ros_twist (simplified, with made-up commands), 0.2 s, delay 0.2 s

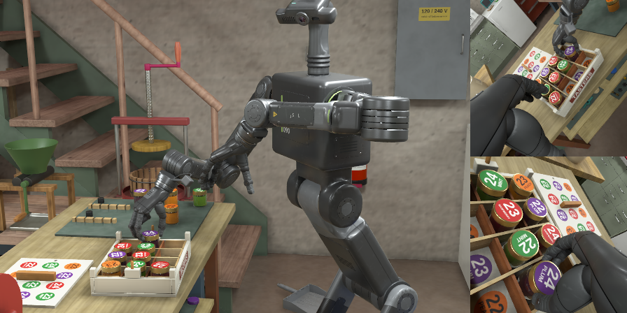R 460 -166 83, 0 0 -100, 100 9 0, 45, tips 15 16 124, 24 75 125, 6 76 125, -10 43 56, -22 42 51. L 347 149 292, 0 0 -100, -57 82 0, 96, tips 15 12 123, 21 -106 124, 4 -106 125, -13 -107 122, -28 -104 102. Base. Camera 1011 1564 740, -42 -88 -23, -90 44 -2

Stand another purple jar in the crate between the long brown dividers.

right_twist: {linear: {x: 0.002, y: 0.002, z: -0.010}, angular: {x: 0.00, y: 0.00, z: 0.00}}
right_gripper: {position: 0.030}
right_thumb: {thumb_x: 0.000, thumb_y: 0.000, thumb_z: 0.000}
right_index: {index_x: 0.000, index_y: 0.000, index_z: 0.000}
right_middle: {middle_x: 0.000, middle_y: 0.000, middle_z: 0.000}
right_ring: {ring_x: 0.000, ring_y: 0.000, ring_z: 0.000}
right_little: {little_x: 0.000, little_y: 0.000, little_z: 0.000}
left_twist: {linear: {x: 0.000, y: 0.000, z: 0.000}, angular: {x: 0.00, y: 0.00, z: 0.00}}
left_gripper: {position: 0.096}
left_thumb: {thumb_x: 0.000, thumb_y: 0.000, thumb_z: 0.000}
left_index: {index_x: 0.000, index_y: 0.000, index_z: 0.000}
left_middle: {middle_x: 0.000, middle_y: 0.000, middle_z: 0.000}
left_ring: {ring_x: 0.000, ring_y: 0.000, ring_z: 0.000}
left_little: {little_x: 0.000, little_y: 0.000, little_z: 0.000}
cmd_vel: {linear: {x: 0.000, y: 0.000}, angular: {z: 0.00}}
